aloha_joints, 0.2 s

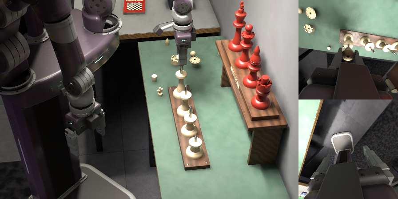R joints -8 15 25 129 0 12 8, 315 -152 202, 0 0 -100, 0 -100 0, 94. L joints 36 -1 54 107 0 20 9, 281 348 192, 0 0 -100, 70 -72 0, 37. Torso joints 807. Base. Camera 1049 -726 1163, -49 57 -66, 77 64 -2
[0.624, -0.025, 0.944, 1.867, -0.005, 0.349, 0.154, 0.39, -0.143, 0.257, 0.435, 2.246, 0.001, 0.205, 0.142, 1.00, 0.807, 0.000, 0.000, 0.000]

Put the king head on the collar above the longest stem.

[0.625, -0.016, 0.954, 1.864, -0.005, 0.332, 0.153, 0.33, -0.143, 0.257, 0.435, 2.246, 0.001, 0.205, 0.142, 1.00, 0.807, 0.000, 0.000, 0.000]
